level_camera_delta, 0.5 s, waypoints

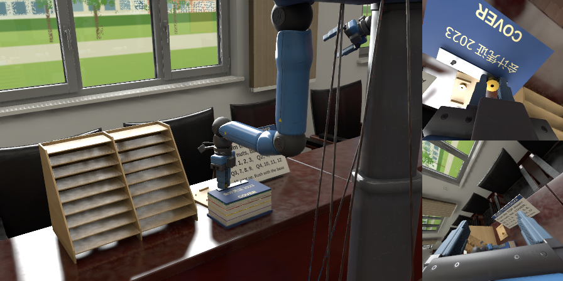R 493 154 1732, -73 51 44, 66 69 29, 94. L 27 627 1454, 0 100 0, -60 0 -80, 25. Base. Camera 1509, -1 30 95, 100 3 0

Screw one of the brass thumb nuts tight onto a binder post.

R501500500 L500499500500478500515 B500500500
